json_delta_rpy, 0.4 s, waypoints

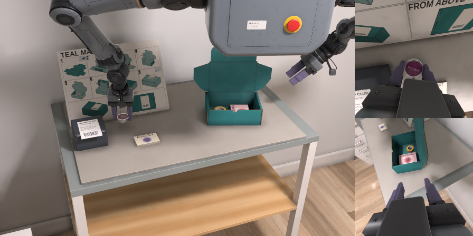R 384 -235 176, 3 71 -71, 100 -4 0, 55. L 295 447 62, 14 0 -99, -4 -100 0, 47. Base. Camera -1185 290 1016, 84 -3 -55, -4 -100 0

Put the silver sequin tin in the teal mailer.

{"right": {"position": {"x": 0.4, "y": -0.4, "z": 0.1}}, "left": {"position": {"x": 1.8, "y": -8.8, "z": 46.4}, "rotation": {"roll": -0.1, "pitch": 0.1, "yaw": 0.0}, "grip": 0.39}, "base": {"forward": -0.1, "left": 0.1, "turn_left": 0.0}}
